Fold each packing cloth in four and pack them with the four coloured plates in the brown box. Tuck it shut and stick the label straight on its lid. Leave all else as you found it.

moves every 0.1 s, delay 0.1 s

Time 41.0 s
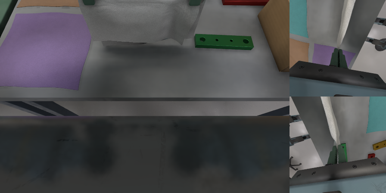C569 R523546319500600500498500600006e594512295 L472548319500600500502500400002e402511292 E500569

hold
hold
hold
hold
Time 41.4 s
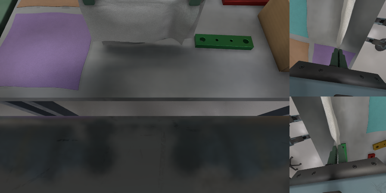C569 R523546319500600500498500600006e594512295 L472548319500600500502500400002e402511292 E500569

hold
R500500494 L500500494
R500500488 L500501488
R501501481 L500501481
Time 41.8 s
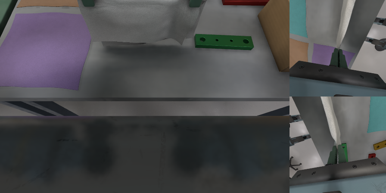C569 R523546317500600500498500600006e594512294 L472548317500600500502500400002e402511291 E500569

R501502477 L499502477
R501503481499500500500 L499503481
R500505490497500500500 L500505490498500500500
R500511501494500500500 L500511500495500500500
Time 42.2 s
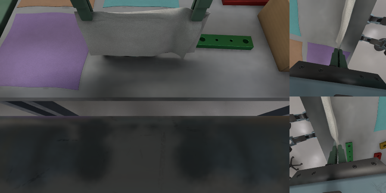C569 R523547310500600500498500600006e596512294 L472549309500600500502500400002e399512290 E500569

R500517509492500500500 L500516509492500500500
R500520515492500500500 L500520514491500500500
R500520517493500500500e494510505 L500520516492500500500
R500519516492500499500 L499518517492500500500
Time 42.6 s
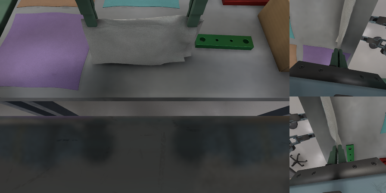C569 R523555314500599488498512599004e595517295 L472556313500599488502488401002e401516292 E500569

R500516515492500500500 L499516516492500500500
R500515516492500500500 L500516516491500500500e511509506
R501515517492500500500e489506506 L500515516491500500500e511502505
R501514517492500500500e487500505 L500513517492500500500e512499505
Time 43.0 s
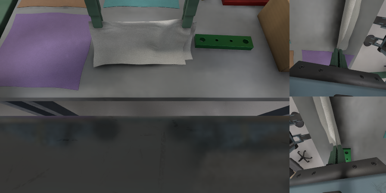C569 R523563322501597474498526597003e590522298 L472564321500596474502474404002e406522296 E500569

R500513517492500500500e485502505 L500513517492500500500e514503506
R500513517492500499500 L500513517492500500500e517507507
R500514517492500499500 L499513517492500500500e518508507
R500512518493500500500e480504505 L500512518493500500500e520505507
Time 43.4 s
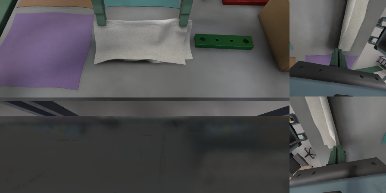C569 R523568329501592462498539592003e582524301 L472570328500592462502462408002e413524298 E500569

R500512519494500500500e478499505 L500512519493500500500e523502505
R501511518494500500500 L500511519493500500500e525504505
R500509517494500500500 L500509517494500500500
R500508513495500499500 L500508512496500500500
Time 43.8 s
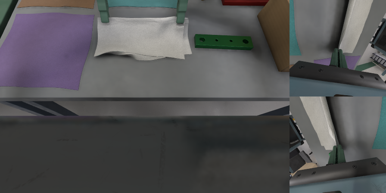C569 R523573336501588453498547588003e574526303 L472574335501588453502453412002e421525301 E500569

R500506508 L499505508497500500500
hold
R501500500500500500500 L500501500
hold
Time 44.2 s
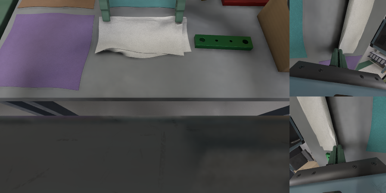C569 R523575339501587450498550587003e567528303 L472576338501587450502450413002e427528302 E500569

hold
hold
R500500500500500500525 L500500500500500500526
hold
hold
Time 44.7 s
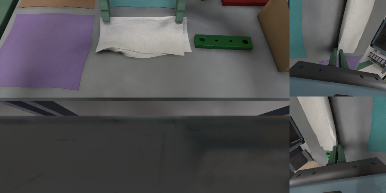C569 R523575339501587450498550587011e568528304 L472577338501587450502450413015e427528302 E500569

hold
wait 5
L501500501
hold
hold
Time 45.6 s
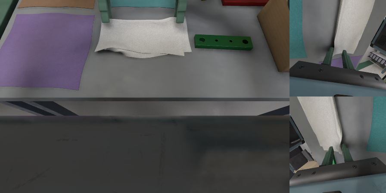C569 R523575339501587450498550587028e568528303 L472576338501587450502450413028e428528302 E500569

R500499501 L500499500
R500494505501500500500 L500497502
R500488509502501500500 L501493505501500500500
R499481511504502499500 L500487509503500500500
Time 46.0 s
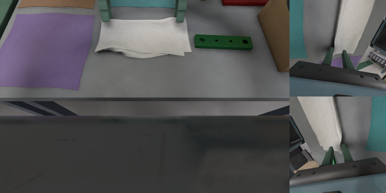C569 R523574340501587451498549587028e567528303 L472576339501587450502450413028e428528302 E500569

R500476511506503499505 L499482512504500500500
R498475505508508497500 L499480509505500500500
R498478498509514496505 L498482504505500500506
R496481491509516495500 L494483499506500500500
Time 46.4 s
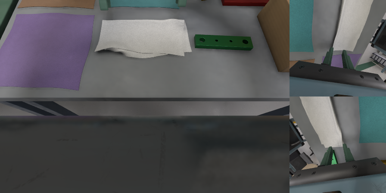C569 R523565344500591458505542591033e566522303 L472569343501589455502455411028e431524302 E500569

R495483488509516495504e523480493 L491484496507500500507e477481494
R494485486509515495500 L486485493507500500500
R494487486509516495504 L482485490507500500505
R493491489509516496500 L479485488507500500500
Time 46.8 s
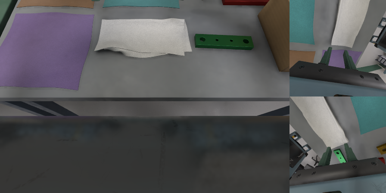C569 R520556338499596474533525591046e577512299 L467561341501594465502465406042e418515298 E500569

R492496491508516496500 L478487487507500500503
R492499493505517497500 L477488487507500500500
R491499494504518498500 L477490487507500500504e468490484
R491500494503519498500 L478492488506500500500
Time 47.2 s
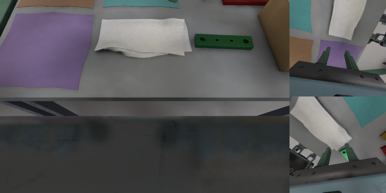C569 R517554334500599484556513582046e580508298 L457555335501597476502476403049e402511291 E500569

R490500494502519498504e497492498 L479494488506500500500
R489500495502519499500e497492498 L479495489506500500500
R489501495503519499500e498493498 L479496490505500500500
R489502494503519499500e496494499 L480497489504500500500
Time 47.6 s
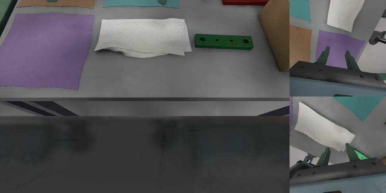C569 R513554332499599488575509565050e579506297 L449553331500599484502484401049e393510286 E500569

R488501495503518499500e494493499 L480497489504500500503
R487502495503518499500e493493499 L479497489504500500500
R486503495503519498504 L478497489504500500500
R486503496502519498500 L478499489504500501500
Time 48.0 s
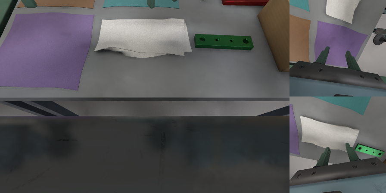C569 R508555330498600493591505542050e577503296 L440551326501600491502491400052e384510279 E500569

R486503497503519499503 L478499489504500501500
R486505497503518499500 L479499489503500500500
R487505497502516499500 L480499490503500500503
R489504497502512499500 L484499493503500500500
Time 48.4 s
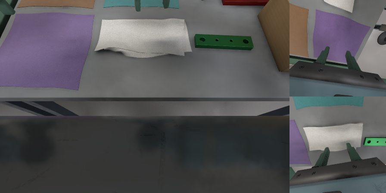C569 R502557328499600498599501515055e572501296 L431551321500600497502497400052e375512271 E500569

R493502499501508499500e493495498 L490499495
R497501500501504500500
hold
R501500500500500500500
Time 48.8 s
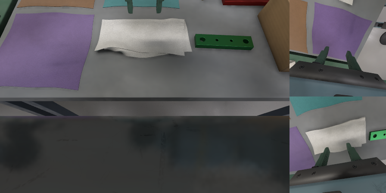C569 R498558327500600500600500502055e569499296 L426550319500600500502500400055e371513267 E500569

L500501500
hold
hold
hold
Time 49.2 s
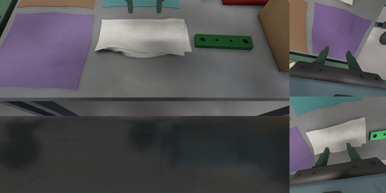C569 R498558327500600500600500502055e569499296 L426550319500600500502500400055e371513267 E500569

L499500500
hold
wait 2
R500503500
R500507501
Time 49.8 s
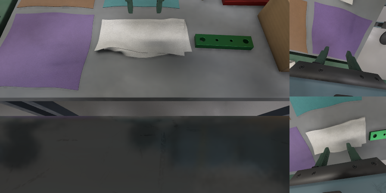C569 R498558327500600500600500502055e569499296 L426550319500600500502500400055e371513266 E500569

R499513502
R499518503
R499521502
R500522502
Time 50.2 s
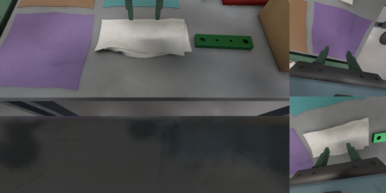C569 R498564328500600500600500502055e569502297 L426550319500600500502500400055e371513266 E500569

R500521502
R499521501e498508503
R499521500e498508503
R500520500e499508503
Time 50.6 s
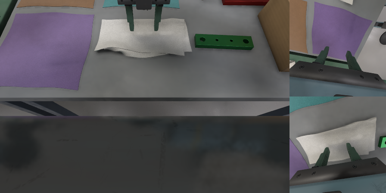C569 R498573329500600500600500502055e568506299 L426550319500600500502500400055e371513266 E500569

R500515500e500506502
R500509500e500504501
R500504500e500501500
hold
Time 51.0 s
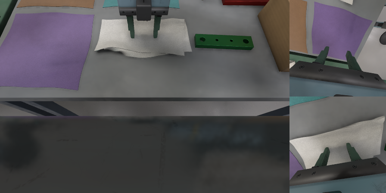C569 R498578329500600500600500501055e568509300 L426550319500600500502500400055e371513266 E500569

R500502500
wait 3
R500502500499500500490
R500502500499500500490
R500502500500500500490
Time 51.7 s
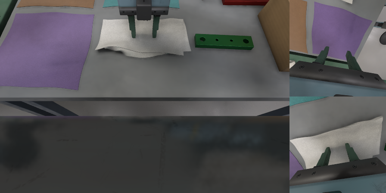C569 R498579329500600500600500501045e568509300 L426550319500600500502500400055e371513266 E500569

R500502500500500500503
hold
hold
R500502500500500500490
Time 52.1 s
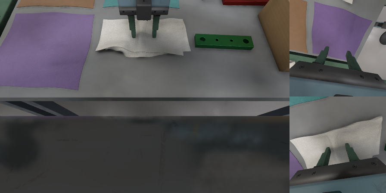C569 R498579329500600500600500501048e568509300 L426550319500600500502500400055e371513266 E500569

R500502500500500500490
R500502500500500500490
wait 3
R501502500500500500494
hold
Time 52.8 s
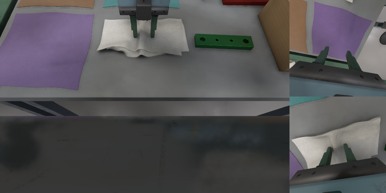C569 R498579329500600500600500501038e568509300 L426550319500600500502500400055e371513266 E500569

R500502500
hold
R500502500500500500492
hold
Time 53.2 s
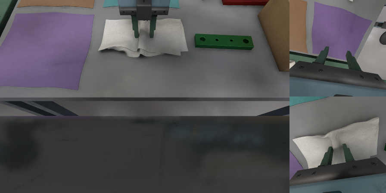C569 R498579329500600500600500501026e568509300 L426550319500600500502500400055e371513266 E500569

hold
hold
R500502500500500500493
hold
R500502500499500500492
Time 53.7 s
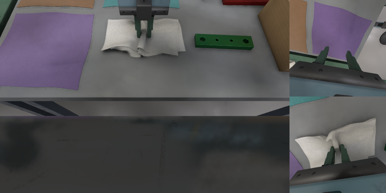C569 R498579329500600501600500501018e568509300 L426550319500600500502500400055e371513266 E500569

hold
hold
hold
R500502500500499500493
R500502500500499500493
